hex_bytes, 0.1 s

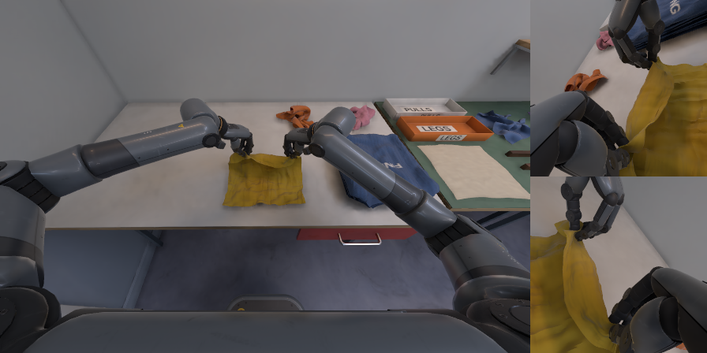R 98 466 465, -3 100 4, -61 -5 79, 0, tips 17 46 120, 24 58 125, 6 58 124, -13 52 121. L -78 461 473, 4 100 2, -77 4 -64, 0, tips 18 -44 121, 25 -59 125, 6 -57 125, -13 -51 121. Base. Head 0 52. Camera 1359, 0 78 62, 100 0 0

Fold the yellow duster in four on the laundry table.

7BD84786481E80081BFFF8008008008008008008008008008008008007C27C986C7F47EF7E0FFF800800800800800800800800800800800800800800800800800
